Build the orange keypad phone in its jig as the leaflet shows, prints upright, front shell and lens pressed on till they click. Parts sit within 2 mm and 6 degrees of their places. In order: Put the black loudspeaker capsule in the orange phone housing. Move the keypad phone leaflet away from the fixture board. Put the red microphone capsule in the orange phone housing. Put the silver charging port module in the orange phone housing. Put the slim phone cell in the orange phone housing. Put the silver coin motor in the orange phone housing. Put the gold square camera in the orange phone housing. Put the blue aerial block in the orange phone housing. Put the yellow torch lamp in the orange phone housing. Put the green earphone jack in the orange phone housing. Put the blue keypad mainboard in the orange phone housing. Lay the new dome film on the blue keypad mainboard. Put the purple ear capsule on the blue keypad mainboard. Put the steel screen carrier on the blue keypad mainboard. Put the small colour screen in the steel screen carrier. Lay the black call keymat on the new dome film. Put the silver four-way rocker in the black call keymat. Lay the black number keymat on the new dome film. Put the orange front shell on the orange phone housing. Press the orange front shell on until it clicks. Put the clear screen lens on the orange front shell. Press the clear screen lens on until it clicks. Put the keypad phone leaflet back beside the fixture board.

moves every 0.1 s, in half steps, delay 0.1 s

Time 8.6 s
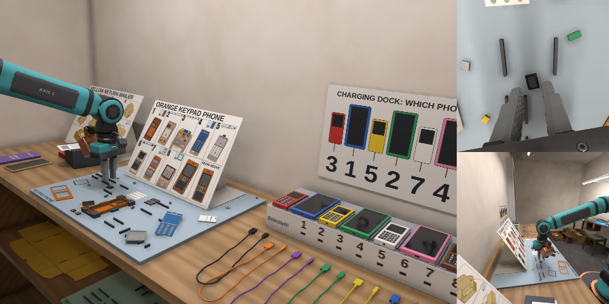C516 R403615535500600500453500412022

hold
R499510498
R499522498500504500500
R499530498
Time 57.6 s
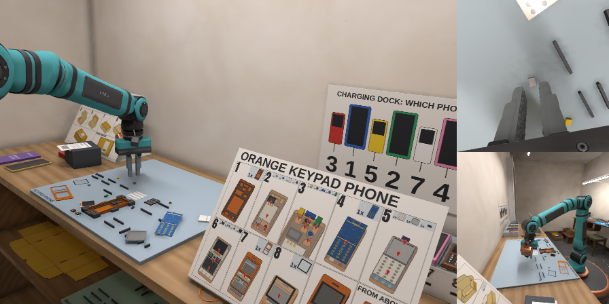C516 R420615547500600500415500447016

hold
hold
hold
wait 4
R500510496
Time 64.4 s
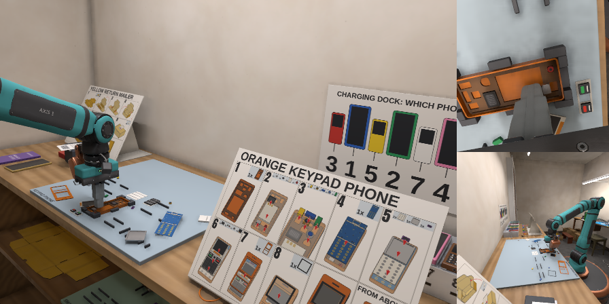C516 R408620494500600500435500424000

R497504497
R496500495
R495498494
hold
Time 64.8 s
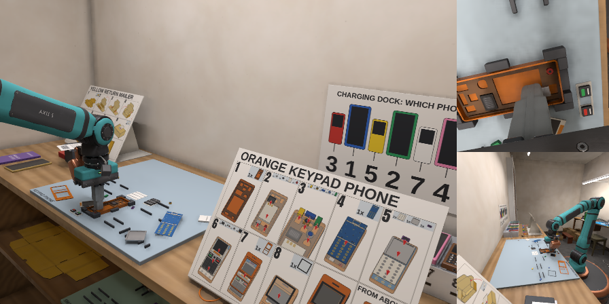C516 R408621493500600500435500424000

R496498495
hold
R496498495
hold
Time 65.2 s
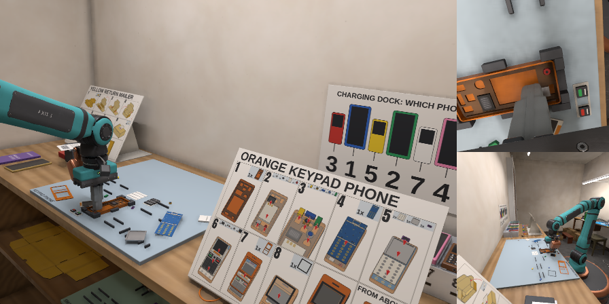C516 R407621493500600500435500424000

R496498495
R496498495
hold
R495498497
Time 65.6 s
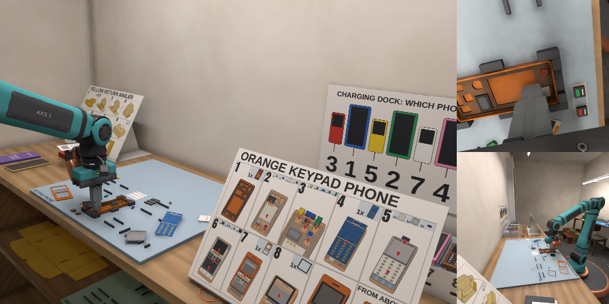C516 R407621492500600500435500424000

hold
R495498497
hold
hold
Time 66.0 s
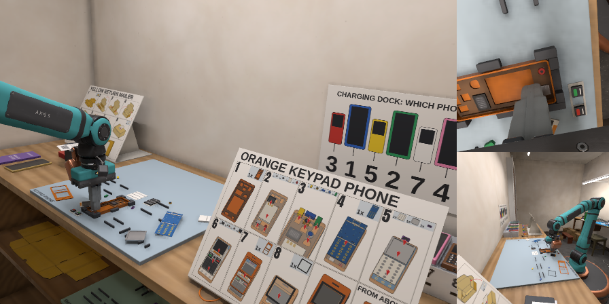C516 R406621492500600500435500424000

R500498500
R501498502
R503496503
R504492502
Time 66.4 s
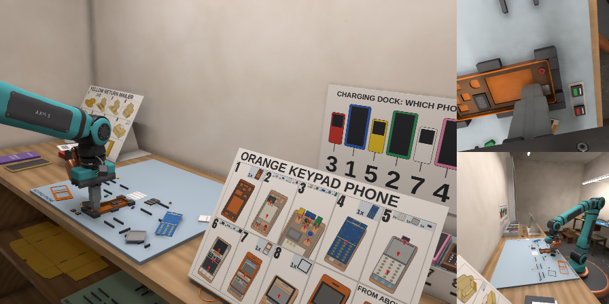C516 R406621492500600500435500424000

R503486500
R500482500
R500476500
R499474498
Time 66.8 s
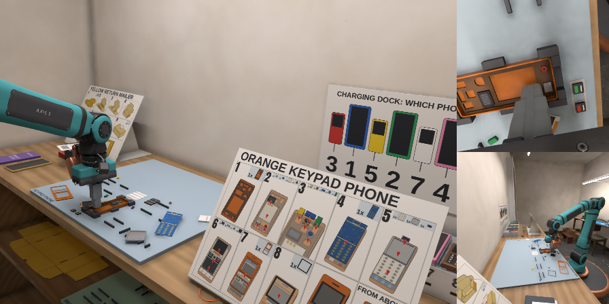C516 R407619493500600500435500424000

hold
hold
hold
hold
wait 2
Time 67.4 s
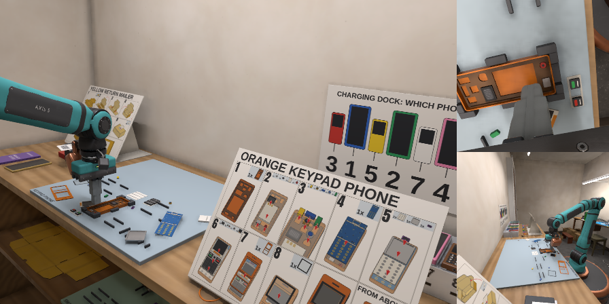C516 R407616493500600500435500424000

R500498500
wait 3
R532484494500506500540
R568472490500514500540
R609470485500528500540
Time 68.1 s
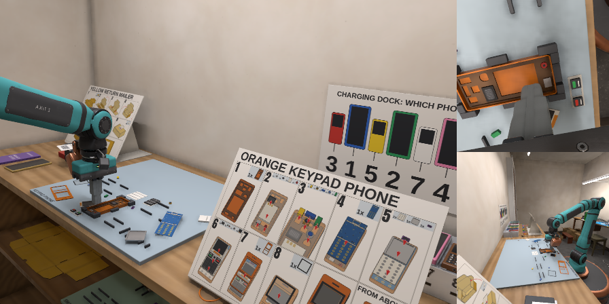C516 R408616493500600500435500424000

R633478483499542499540
R649486480499552499540
R656494479499558499540
R658496478498560499540
